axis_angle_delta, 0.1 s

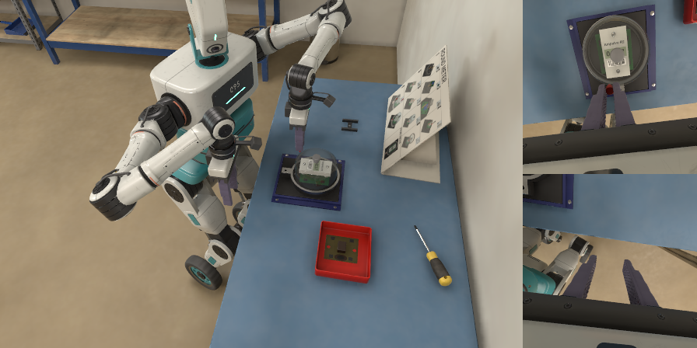R 321 -269 179, 0 0 -100, 39 -92 0, 50. L 369 28 146, 0 1 -100, 38 -92 0, 13. Base. Camera 830 -787 1057, -40 53 -75, 82 56 -5

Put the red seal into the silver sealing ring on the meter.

right position: 0.0 0.0 0.0
left position: -2.3 -2.8 -2.7; rotation: -0.91 0.39 -0.17 0.5; gripper: 0.0
base: 0.0 0.0 0.0
